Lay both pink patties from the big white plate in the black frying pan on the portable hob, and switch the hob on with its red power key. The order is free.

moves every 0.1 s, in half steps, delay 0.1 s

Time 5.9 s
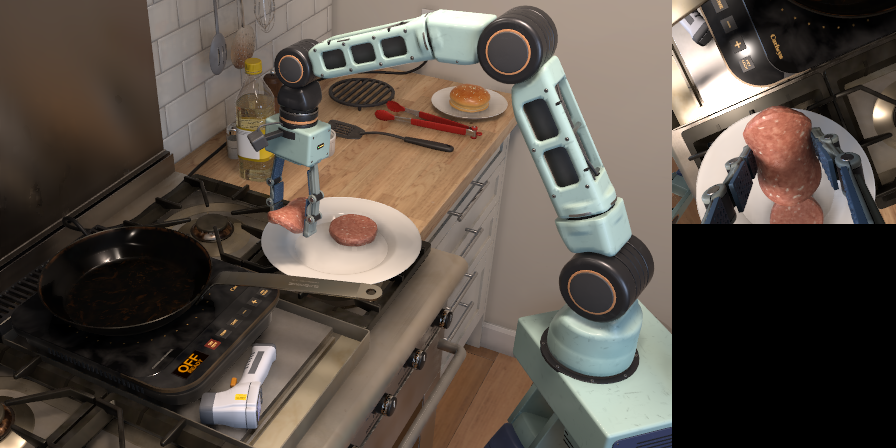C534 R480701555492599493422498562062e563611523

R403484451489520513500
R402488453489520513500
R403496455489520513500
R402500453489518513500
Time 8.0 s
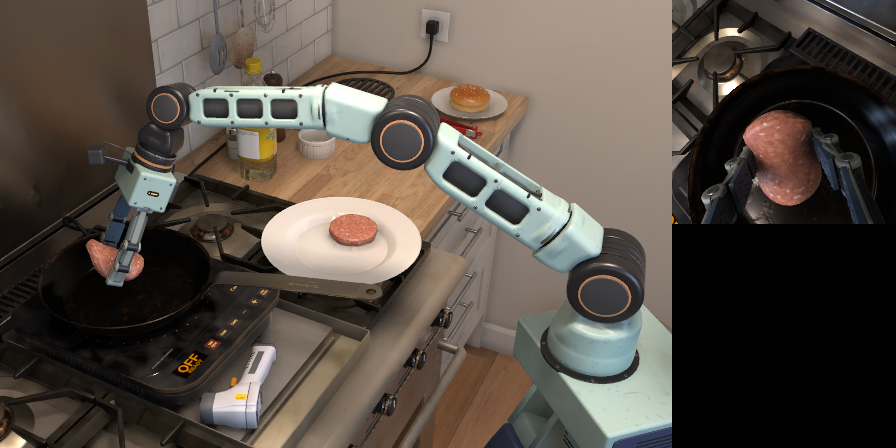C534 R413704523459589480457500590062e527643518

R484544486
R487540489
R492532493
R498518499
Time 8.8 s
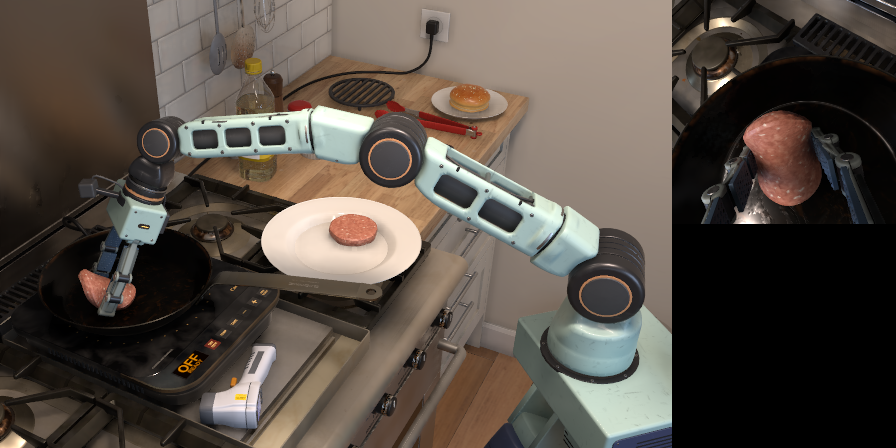C534 R410715520459589480457500590062e524648517

R500500500500500500540
R500498500500500500538
R500498500
hold
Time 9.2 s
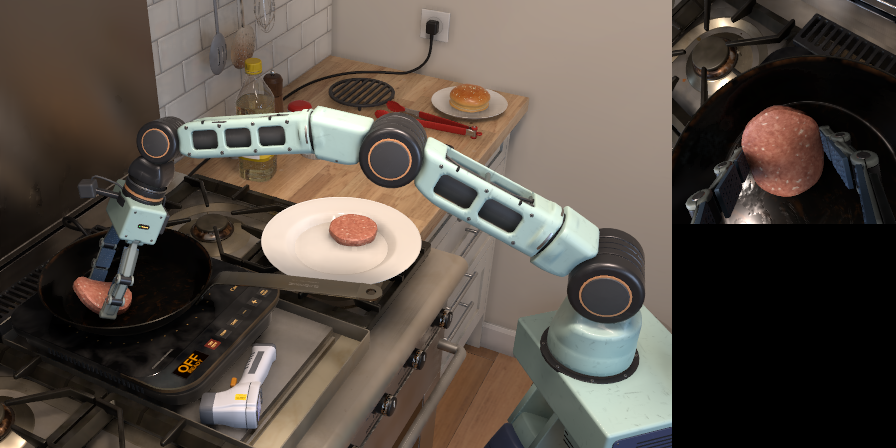C534 R409714520459589480457500590093e524648517

hold
hold
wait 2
R505480504
R511456506
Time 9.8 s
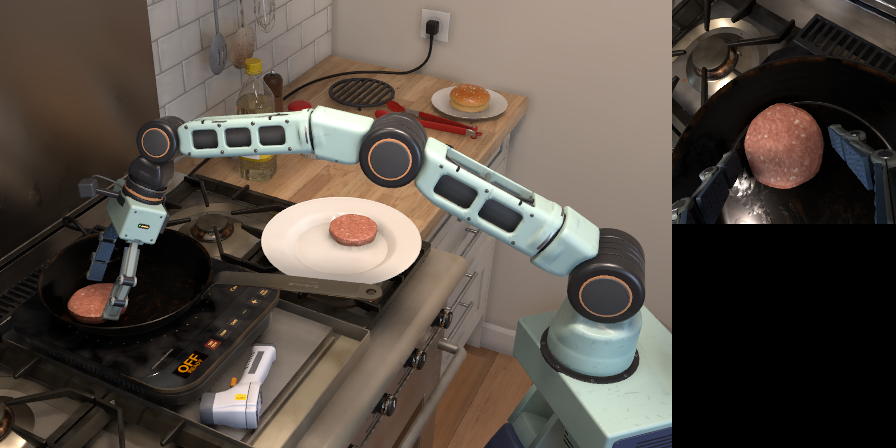C534 R410714520459589480457500590103e524647517

R522428511503494497500
R534416518506490494500
R556432533507488492500
R577454549509486492500
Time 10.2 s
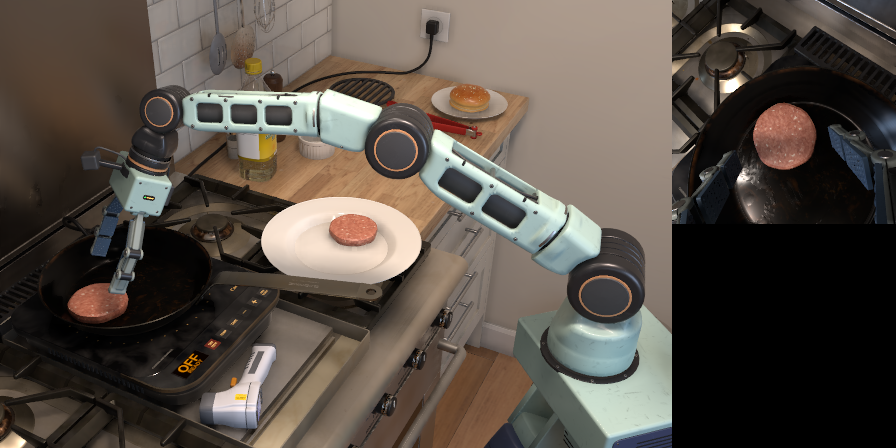C534 R416699523463591481453499588103e529640518

R587478556508484490500
R589492557508486490503
R588500559507488492500
R590500559507486492500
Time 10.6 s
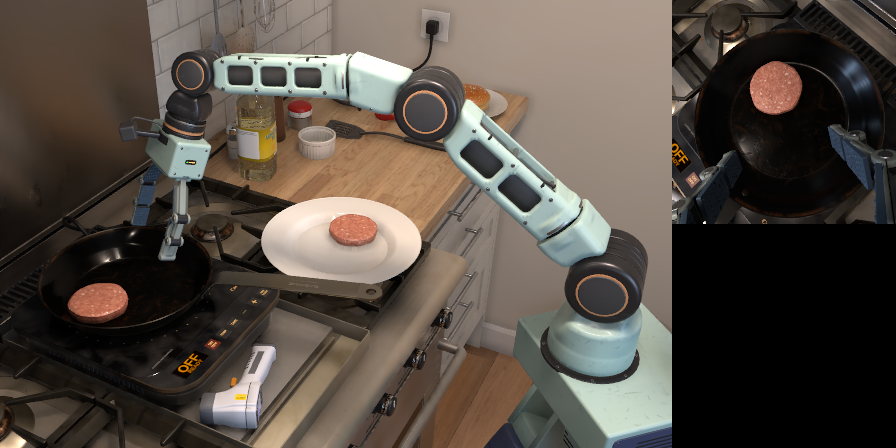C534 R435695535470594483444497583105e541626523

R590500559508486490500
R588502559508488490500
R588500559507488492500
R587500561507488492500
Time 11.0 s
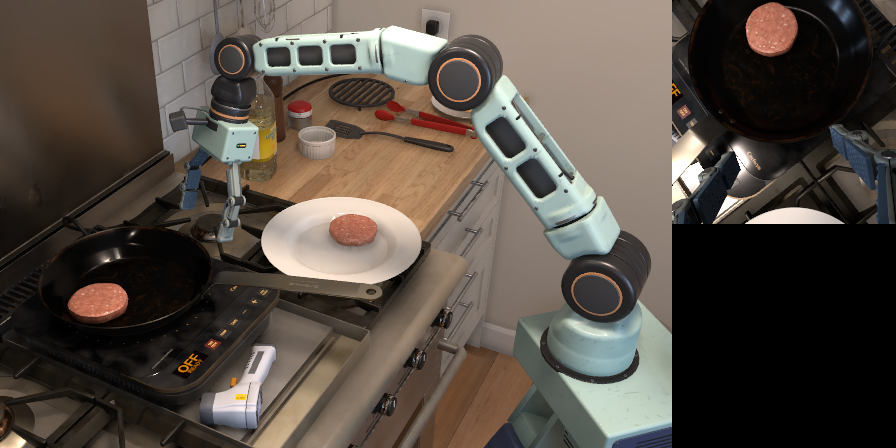C534 R455695548477596486436496576106e553618526

R587500561508488490500
R590500559508488490500
R590500559508488490500
R590500559508486490500
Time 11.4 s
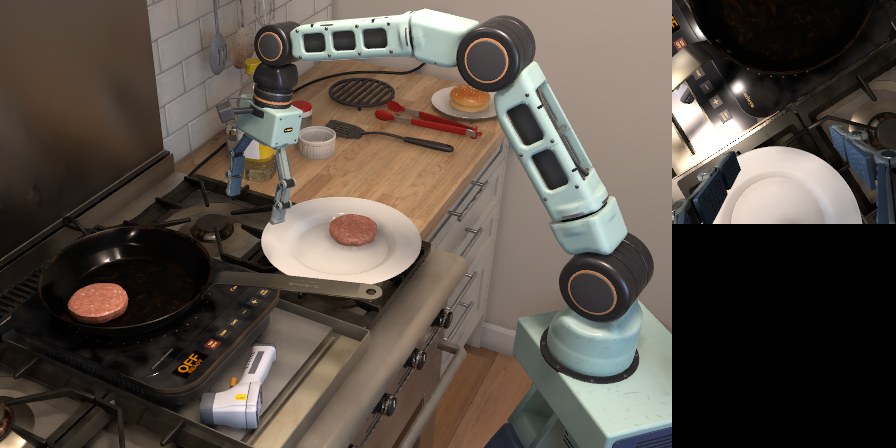C534 R475695561484598489428496570106e562612527

R588504559507486492500
R587506561508488490500
R587514561508486490500
R584526557510484489500
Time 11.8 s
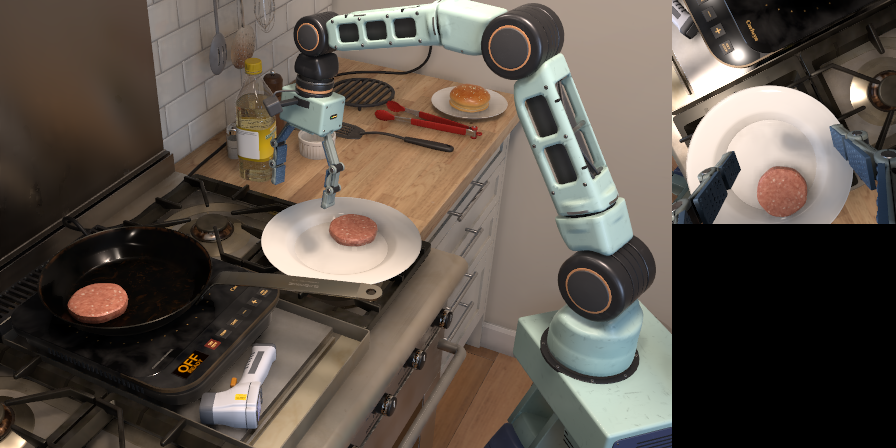C534 R494696574491599493422497562106e570609528

R579542554509486490500
R569552546507488492503
R550554533506490494500
R528544518506494496500
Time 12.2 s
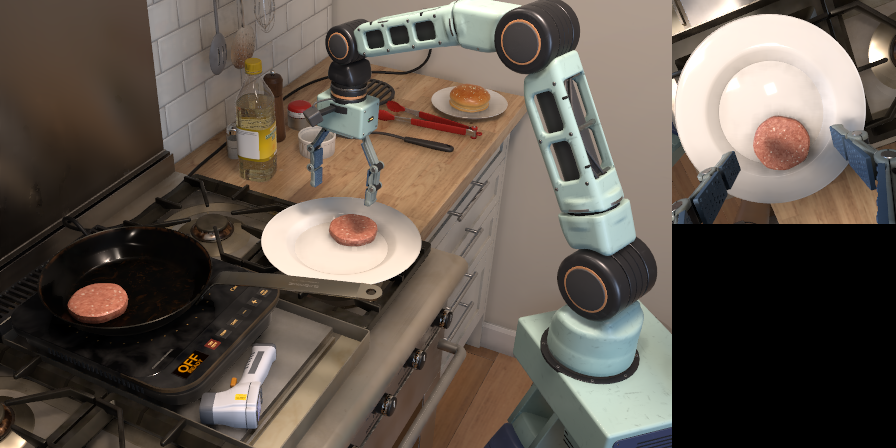C534 R511705585498600498415499553109e573609529

R513524506503496497500
R503508503
hold
hold
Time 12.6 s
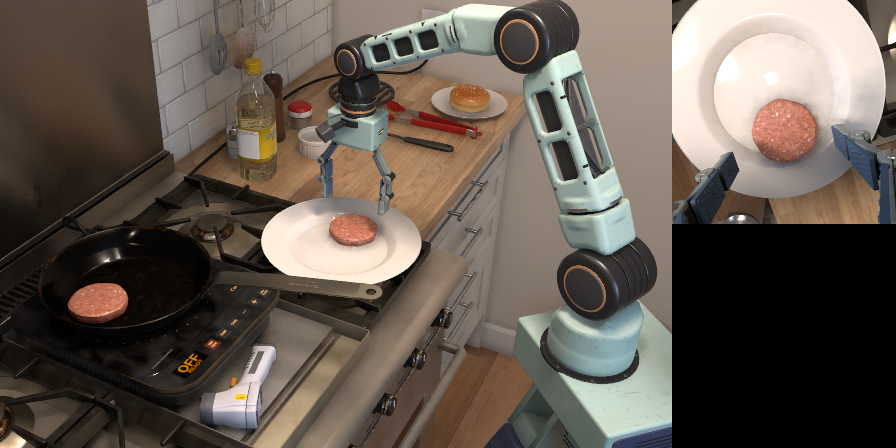C534 R513710586500600500414500551109e572609530

hold
hold
R500516500500498500500
R498536499500494500500
R498556499500494500500
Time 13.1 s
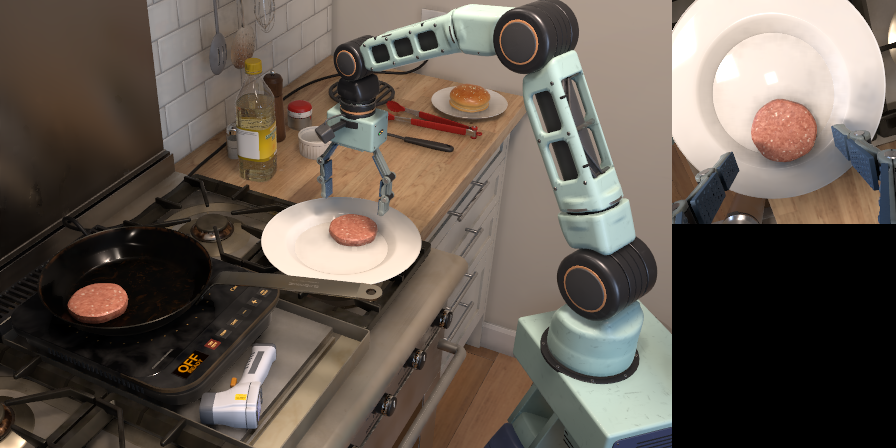C534 R513712586500600500413500550109e572610531

R500562500500494500500
R500552500
R500534500
R500516500
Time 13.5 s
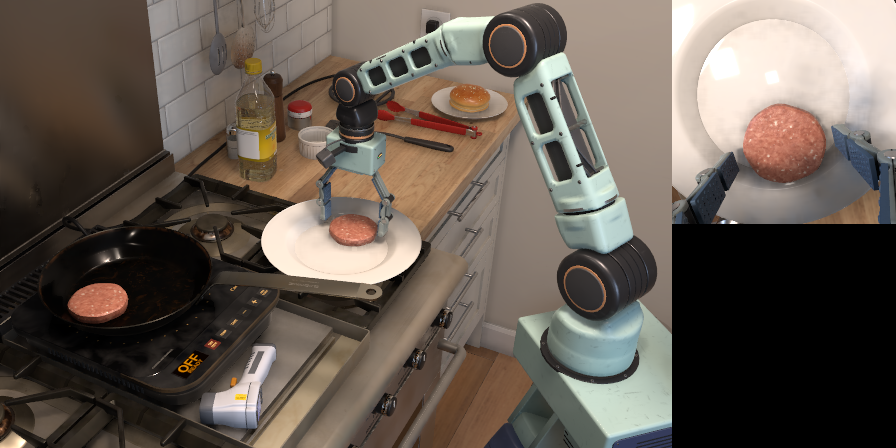C534 R513724586500600500412500547109e569613534

hold
hold
hold
R500500500500500500460
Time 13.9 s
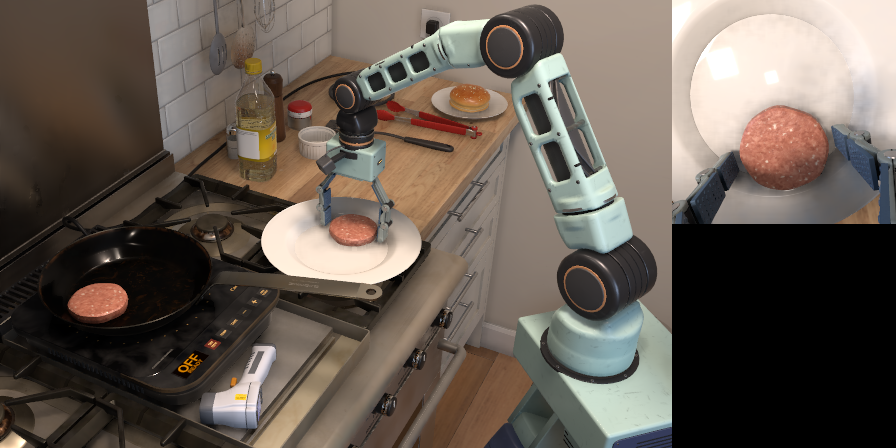C534 R513725586500600500412500547109e569613534

R500500500500500500460
R500500500500500500460
R500500500500500500465
hold
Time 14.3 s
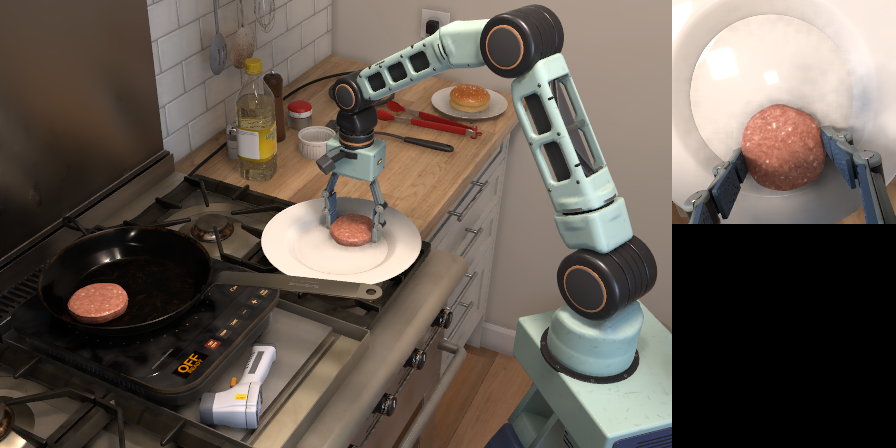C534 R513725586500600500412500547074e569613534

hold
hold
hold
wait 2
R498488499
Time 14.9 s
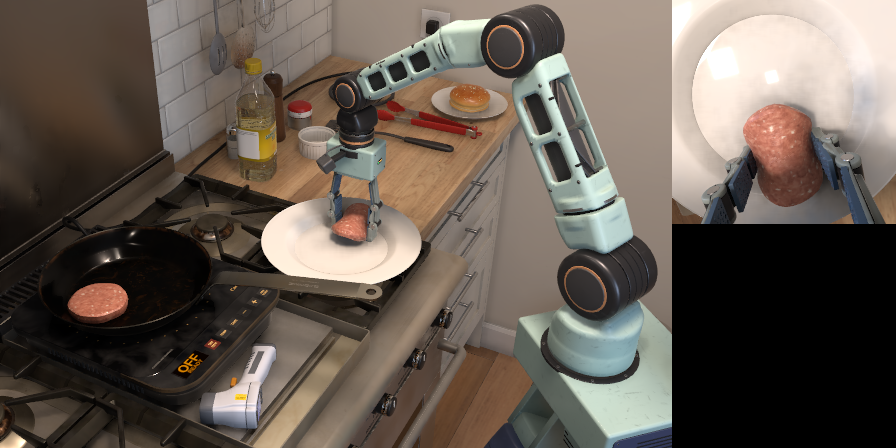C534 R513725586500600500412500547062e569613534

R498468499
R494440498
R489426494
R488436492
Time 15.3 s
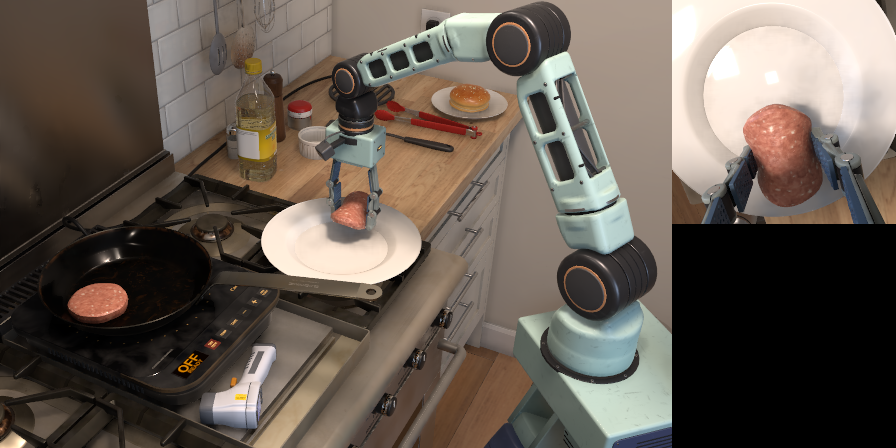C534 R512714586500600500412500547062e571610531

R490456492
R493478496
hold
hold
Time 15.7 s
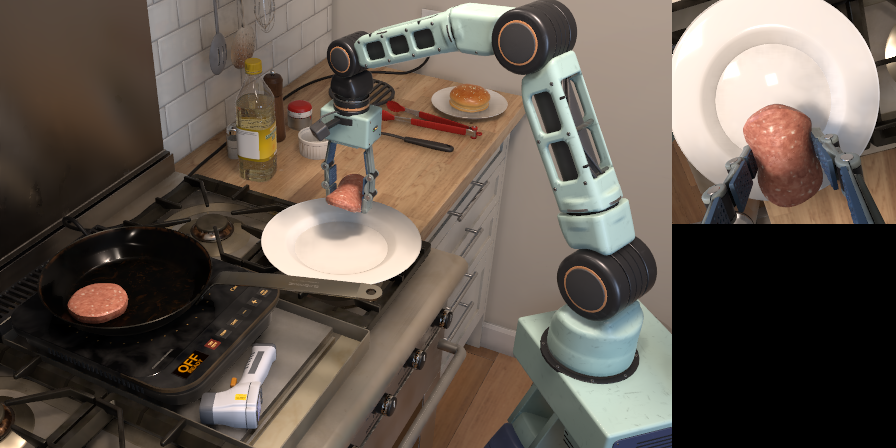C534 R510708585500600500412500547062e572609529

hold
R486488491499502502500
R466476480497506501500
R444464467495508503500
R428458457494510504500
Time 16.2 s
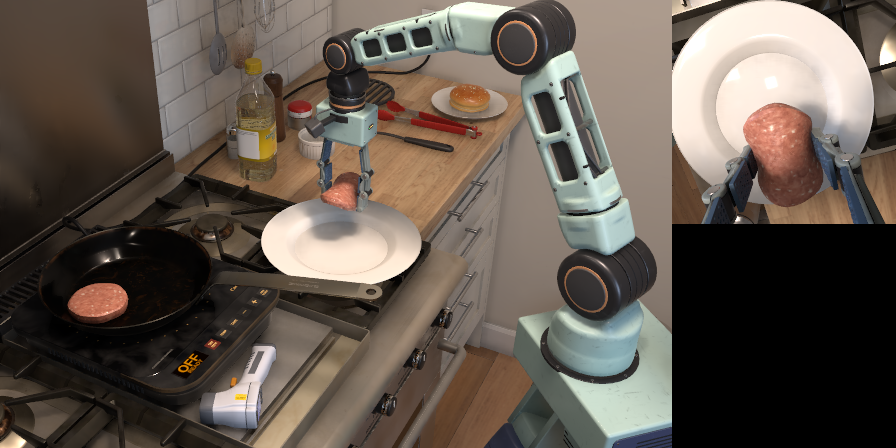C534 R505704582499600499413500549062e569610529

R418458450494512504500
R413466446494512504500e468516502
R412476448494512504500
R412484448494512506500
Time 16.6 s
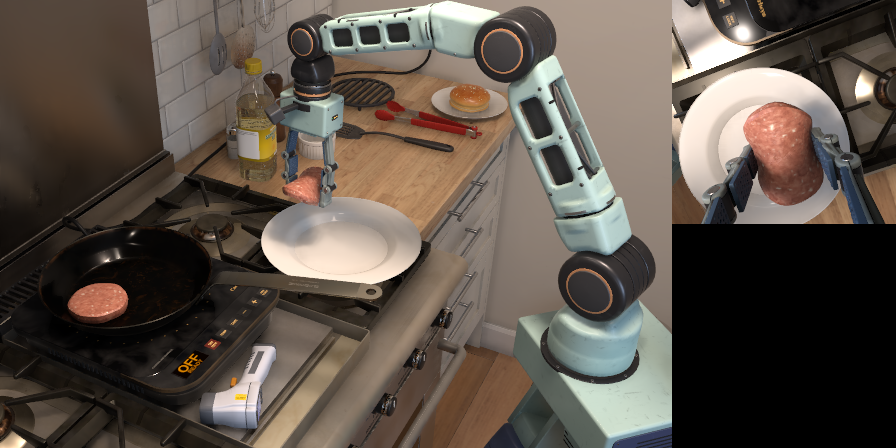C534 R487696571496600495418499557061e562613529

R409492445494512506500
R407498444494512506500
R407500444494512506500
R409500445494512506500
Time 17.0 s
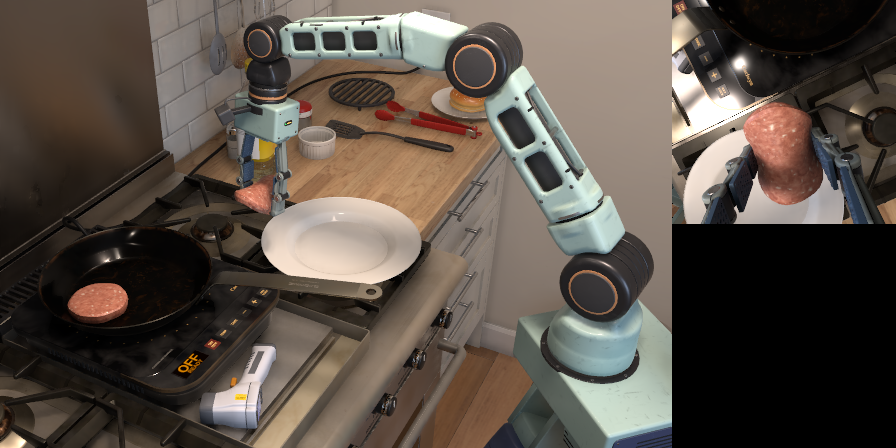C534 R467695559491599491423499564061e550621528

R409500445494510506500
R410502447494510504500
R408504446494512506500
R412510448494514506500
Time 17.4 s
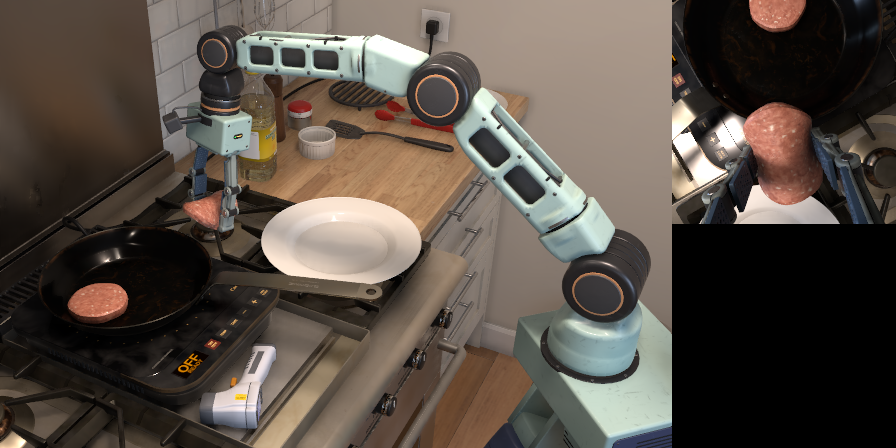C534 R447695548487598488429500570061e536634526

R423532453494514506500
R437558462493512508500
R459566476496510507500
R480562489496508505500
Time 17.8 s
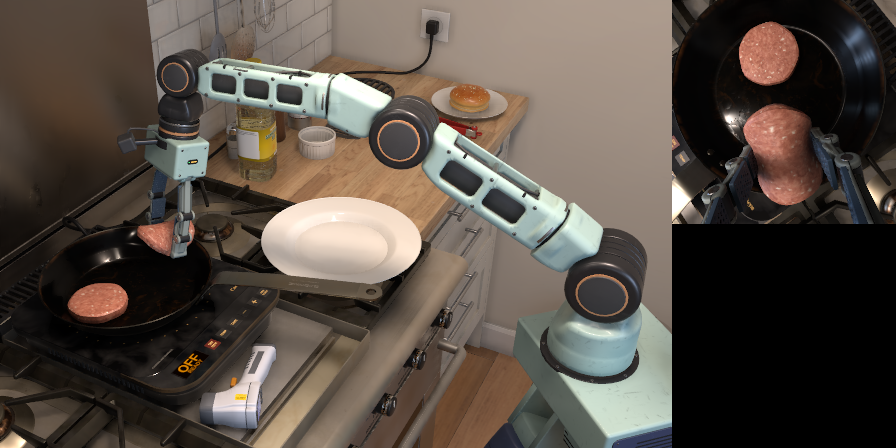C534 R431704538482597484436500577061e527645523

R492552497
R498538499
R498518499
R500504500
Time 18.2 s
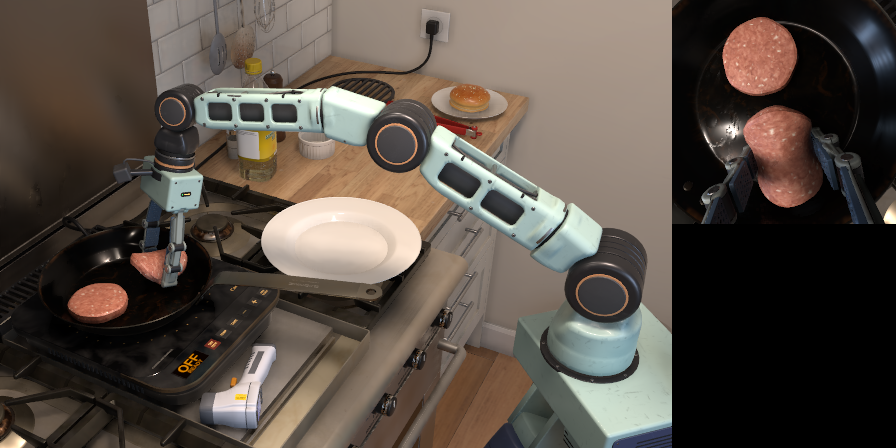C534 R429715537480597484438501579061e527645524

hold
hold
hold
R500500500500500500540
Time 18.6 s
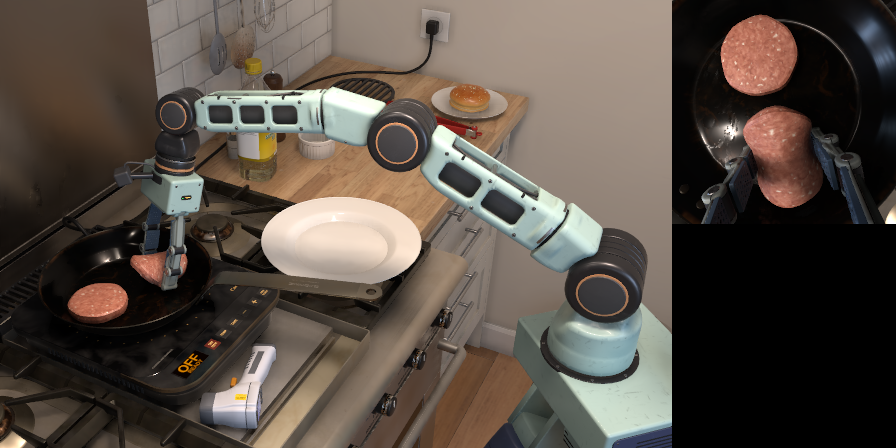C534 R429715537480597484438500579061e528645524

R500500500500500500540
R500500500500500500540
R500498500500500500533
hold
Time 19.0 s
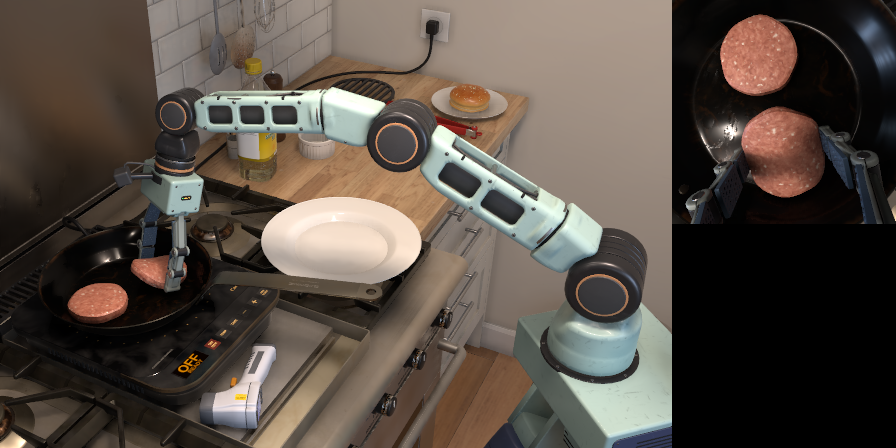C534 R429715537480597484438500579093e527645524

R500500500
hold
hold
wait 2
R500478500
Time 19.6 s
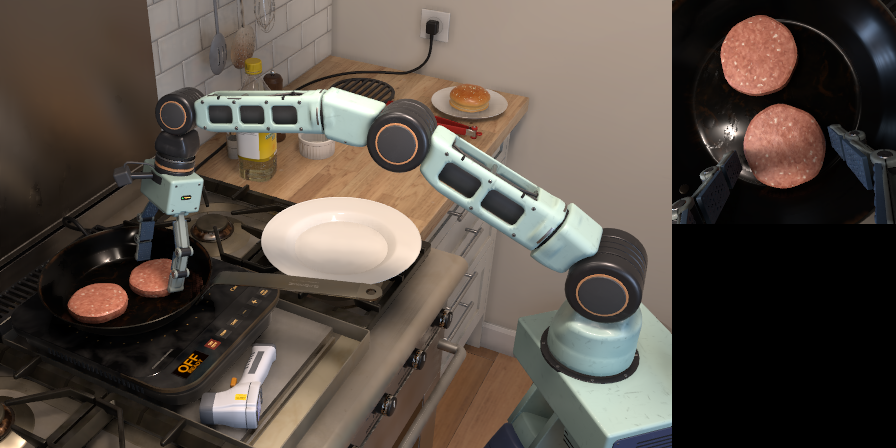C534 R429715537480597484438500579102e527645524

R502452501502500501488
R509424505511496499500
R518412502520492498475
R533422475527488496500
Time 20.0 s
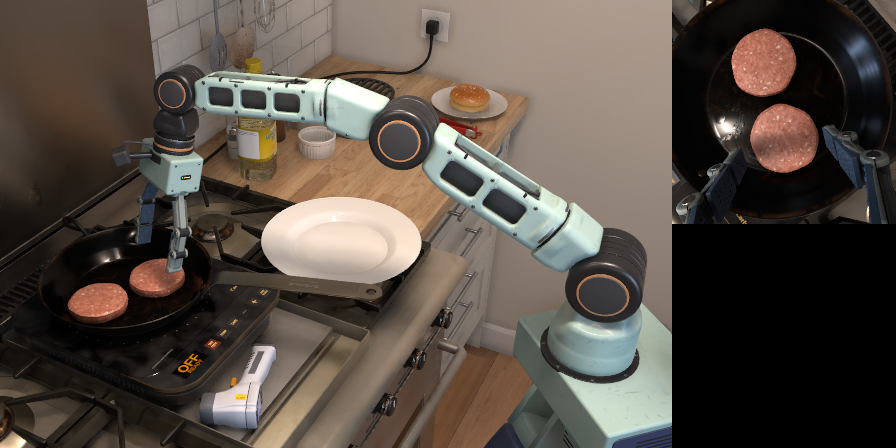C534 R431700538480598491436495577080e529641521

R550442443529486495485
R559470423528488497500
R562490413524490497483
R561498413523490495500
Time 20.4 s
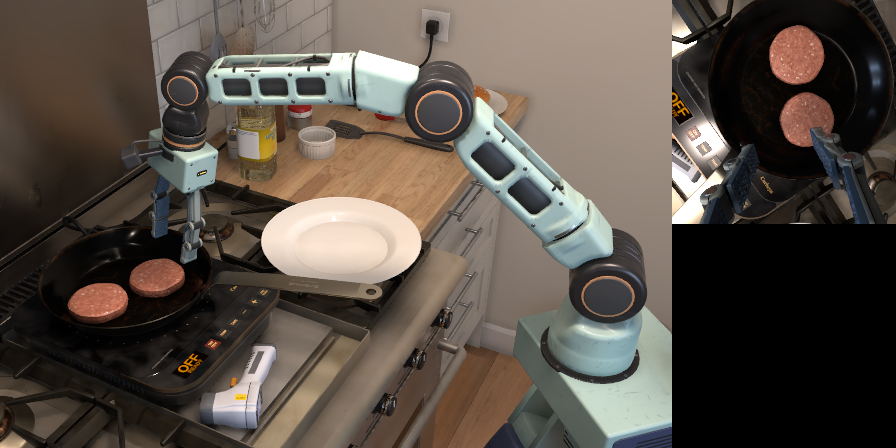C534 R443692523483598509429481568059e542621506

R559500410523490495481
R559506410525488496500
R558514414525488496489
R549542430525488496500
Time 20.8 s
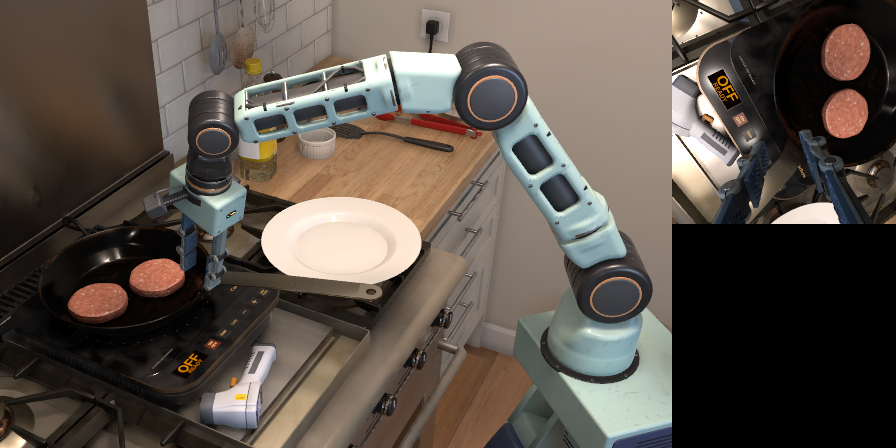C534 R455693503484595526423471557037e553612493

R537570453525490496500
R520570477518492496500
R509554490511494497500
R504530499
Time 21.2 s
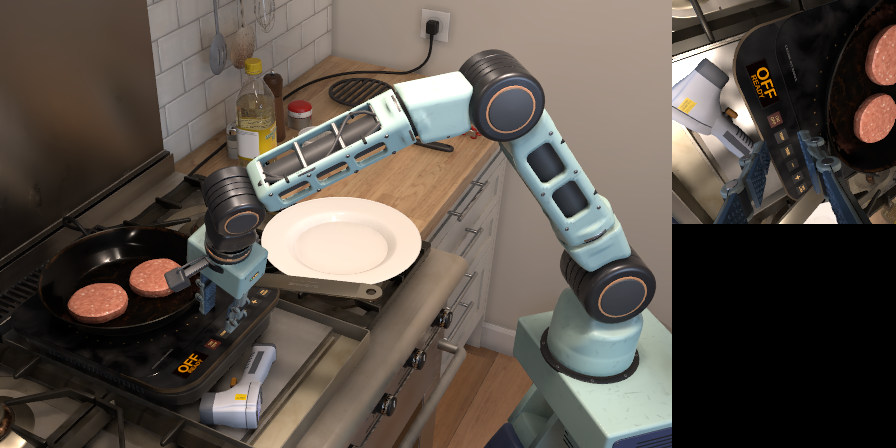C534 R461707496484591538419466548037e552612486

R502508501502498501500
R500500500
hold
hold
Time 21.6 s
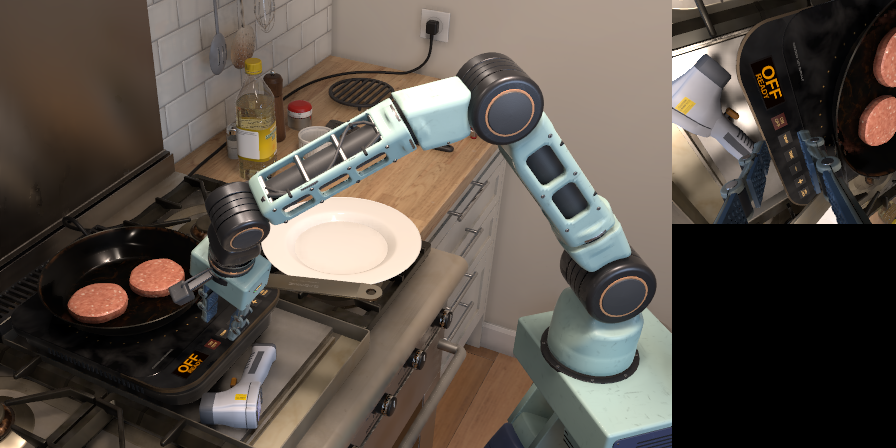C534 R461708496483591539419465547037e552613485

hold
R507520498
R511540497
R509546497
R505542497
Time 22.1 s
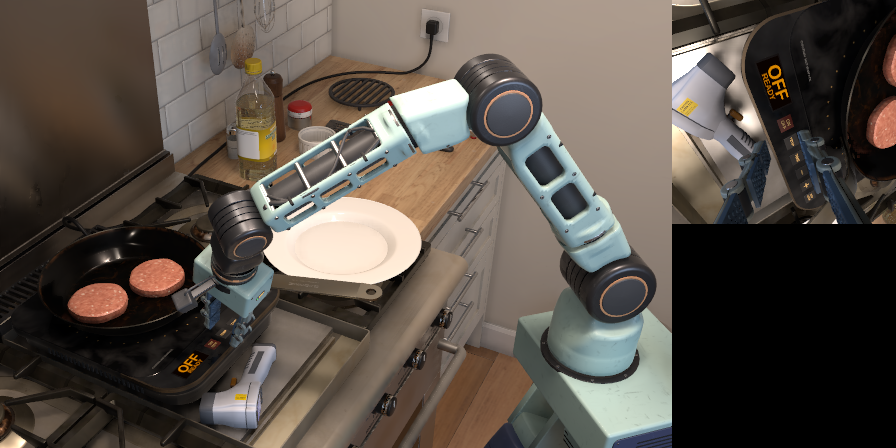C534 R462714496483591539419465547037e551613485

R503534499
R502526501
R504526499
R504534499
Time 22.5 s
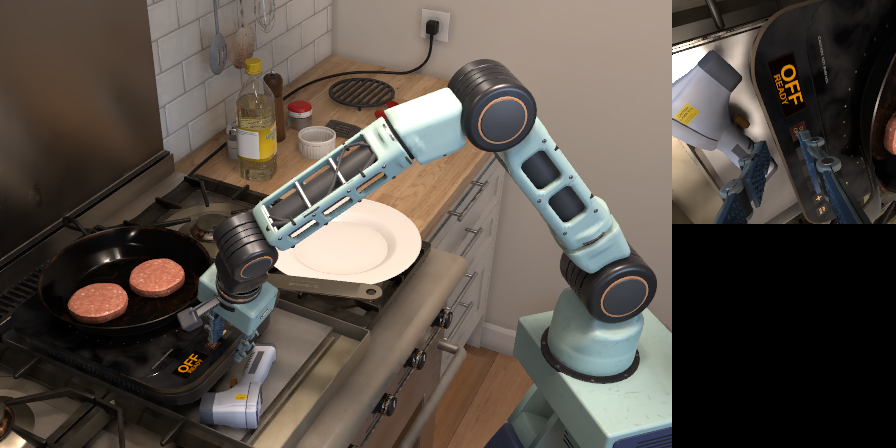C534 R463719496482590539419464546037e550614484

R504534499
hold
hold
R499514502
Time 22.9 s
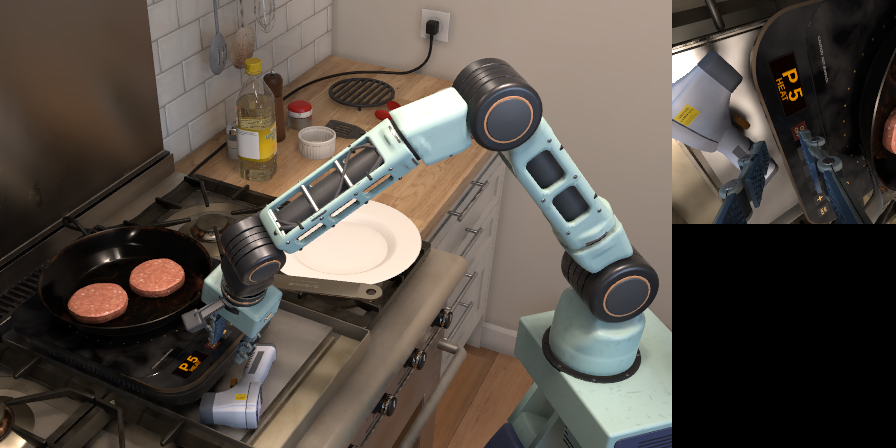C534 R463719496480589540420461546038e551614483

R497492501
R497456501
R500418500499500496530
R508402496
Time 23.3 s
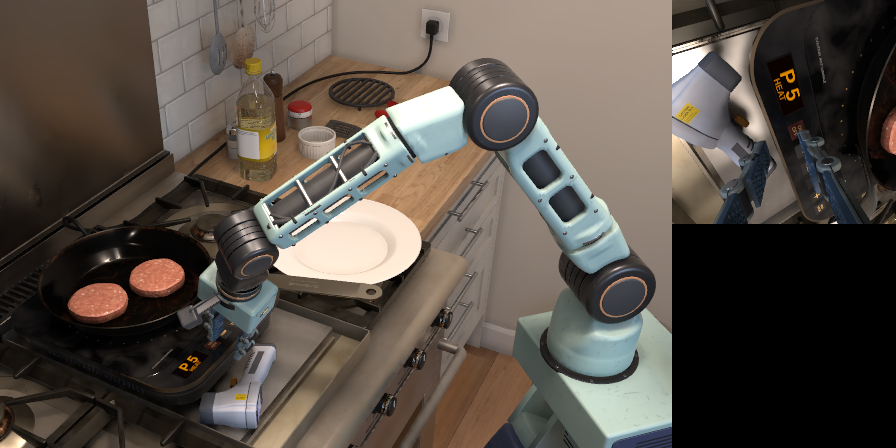C534 R462713496483590539419464546037e553612485

R513406492499500497540
R521410488499502497540
R525416487500502500540
R523434489502500501540
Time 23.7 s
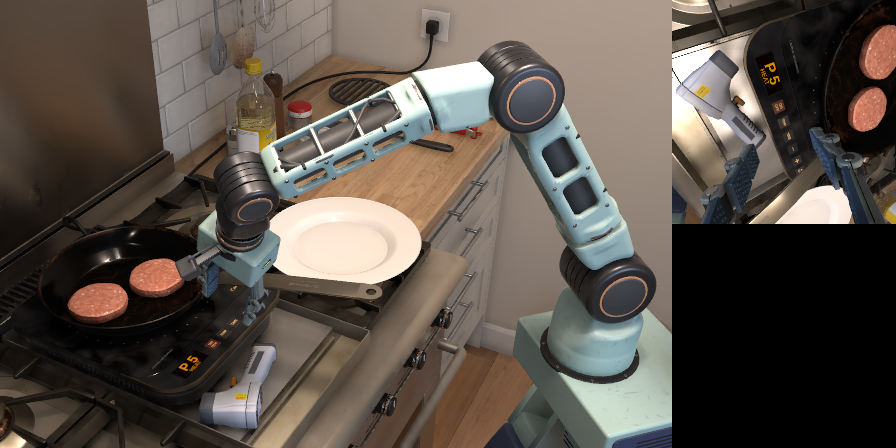C534 R466692494484591539419465547077e561607486

R515454492500500500540
R506478496501500498539
R502494501
hold
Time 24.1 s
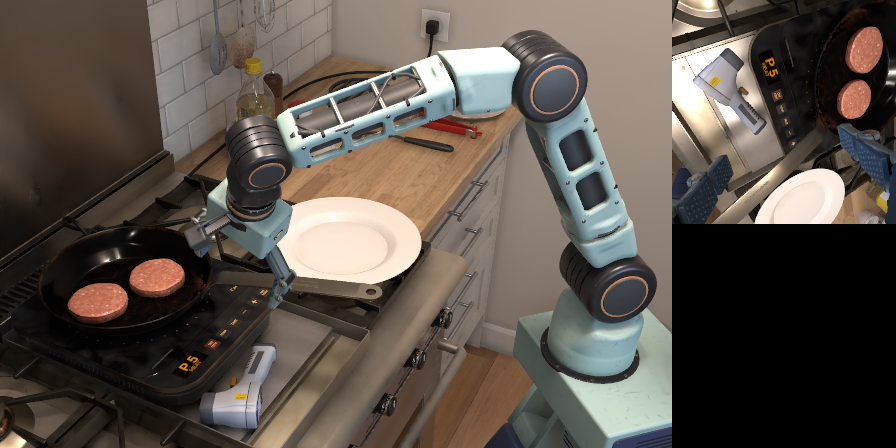C534 R469684492484591539419465547134e564606486

hold
hold
hold
hold
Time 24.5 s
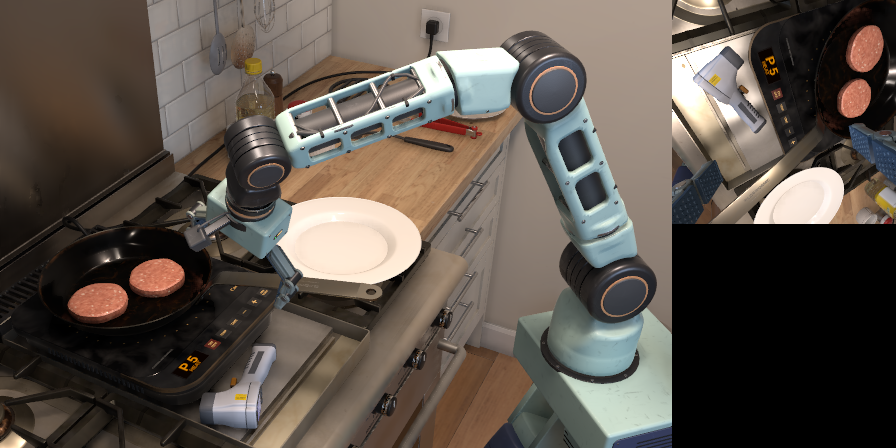C534 R469684492484591539419465547138e564606486

hold
hold
hold
hold
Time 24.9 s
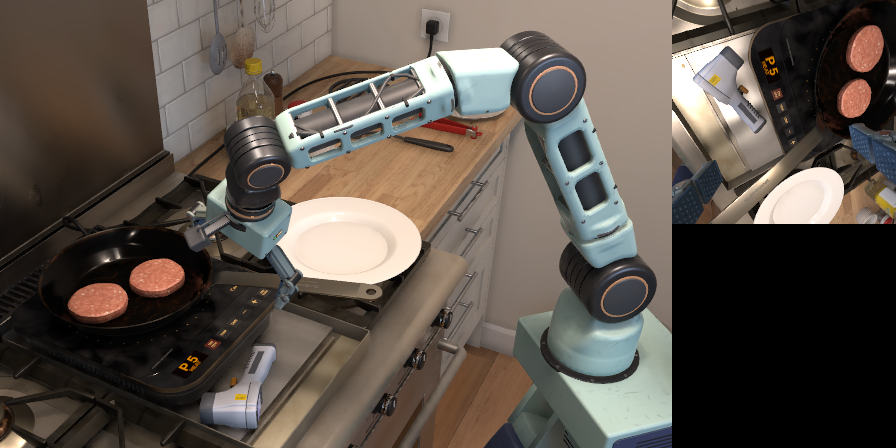C534 R469684492484591539419465547138e564606486

hold
hold
hold
hold
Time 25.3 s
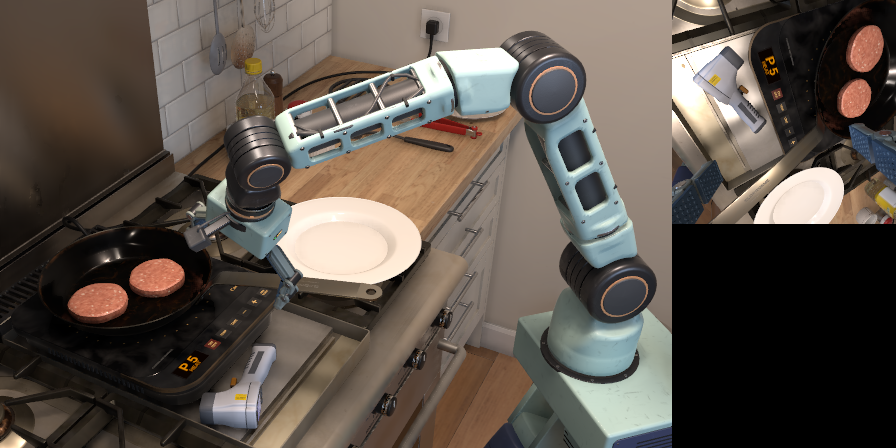C534 R469684492484591539419465547138e564606486

done
